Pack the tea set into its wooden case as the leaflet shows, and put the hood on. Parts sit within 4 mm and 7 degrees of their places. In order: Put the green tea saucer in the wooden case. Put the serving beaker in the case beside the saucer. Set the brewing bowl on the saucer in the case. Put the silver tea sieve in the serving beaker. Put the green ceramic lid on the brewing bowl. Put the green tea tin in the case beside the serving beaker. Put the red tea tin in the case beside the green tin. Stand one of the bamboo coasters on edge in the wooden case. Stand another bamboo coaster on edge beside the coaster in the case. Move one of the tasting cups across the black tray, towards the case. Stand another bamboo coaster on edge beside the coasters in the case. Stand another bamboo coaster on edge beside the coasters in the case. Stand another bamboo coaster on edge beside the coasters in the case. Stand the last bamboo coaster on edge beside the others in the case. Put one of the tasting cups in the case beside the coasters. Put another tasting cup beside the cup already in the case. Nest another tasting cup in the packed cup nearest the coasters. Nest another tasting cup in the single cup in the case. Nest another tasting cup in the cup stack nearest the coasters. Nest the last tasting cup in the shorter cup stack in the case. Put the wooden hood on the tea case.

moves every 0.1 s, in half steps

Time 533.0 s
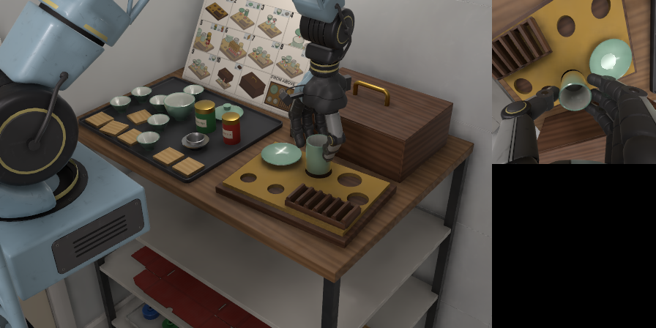C534 R535689541498600503458496591053t500462676i530532678m500539679r470531678e496525485

hold
R500506498502500500500i500501500m500494499r500501500
R499514496504500503500t500504499
R501520494
R500518498m500493499
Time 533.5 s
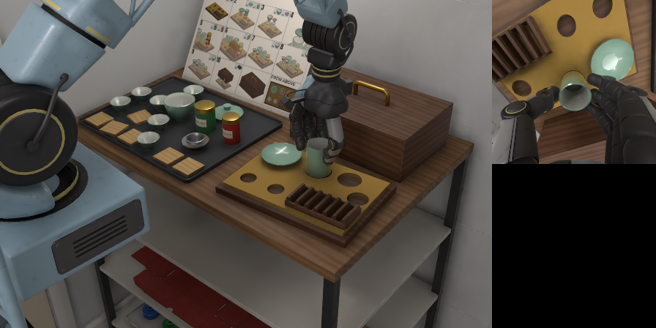C534 R536691540497600505458494591053t500462676i530532678m500539679r470532678e498527484

R498512502
Rt500505499m500492498
Rt500506499i500499499r500499499
hold
Rt500504499m500494499
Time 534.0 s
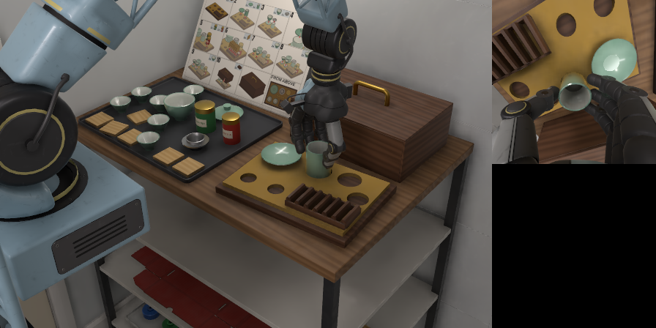C534 R535693540497600505458494591053t500462676i530531677m500538678r470531677e499528484

Rt500501500i500501501m500498500r500501501
Rt500499500m500501500
Ri500502501r500502501
Rt500499500i500502500m500501500r500502500
Rt500499500i500502500r500502500
Rt500496500i500504500m500503500r500504500
Rt500493500i500509500m500506500r500509500
